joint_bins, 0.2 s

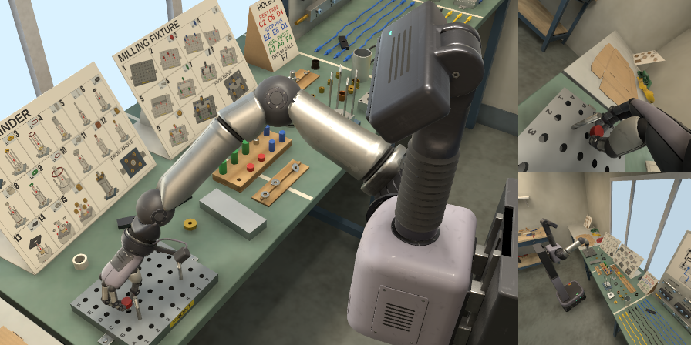R joints 117 12 41 87 -37 -17 -23, 540 70 899, 1 0 -100, 51 86 1, 13, tips 13 25 104, 20 51 105, 5 50 105, -9 37 47. Torso joints 754. Base. Camera 54 645 1819, 26 -72 -65, -94 -34 -1

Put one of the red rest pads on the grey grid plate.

127 128 128 127 128 129 128 0 128 126 129 128 128 128 128 128 128 128 128 128 128 128 128 128
